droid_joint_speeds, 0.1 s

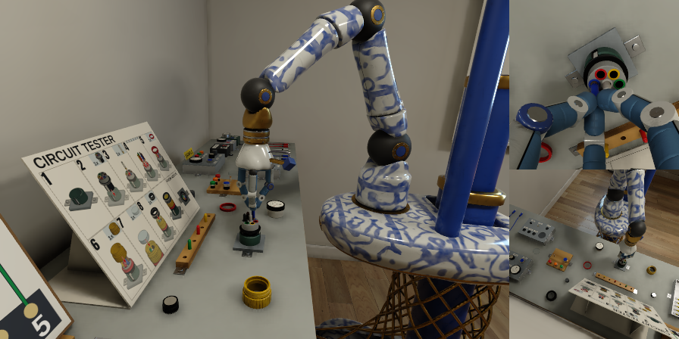R joints -20 16 14 113 -5 51 3, 404 209 106, 1 0 -100, 84 54 1, 1, tips 0 -6 147, 9 5 147, -8 5 148. Torso joints 510. Base. Camera 301 856 390, 15 -94 -29, -99 -17 3

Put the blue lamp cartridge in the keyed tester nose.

[-0.01, 0.06, -0.01, 0.03, -0.02, -0.09, 0.02, 1.00, 0.000, 0.000, 0.000, 0.000, 0.000, 0.000, 0.000, 0.000, 0.000, 0.000, 0.000, 0.000, 0.00]
